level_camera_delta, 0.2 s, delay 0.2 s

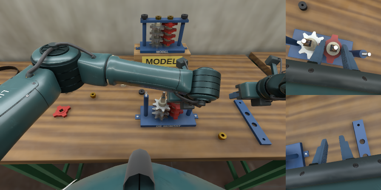R 351 367 351, 0 82 57, 100 0 0, 28. L 126 365 337, -1 82 58, 100 0 2, 38. Base. Camera 480, 0 72 70, 100 0 0

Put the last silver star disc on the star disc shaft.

L496490469500500500500 B500500500
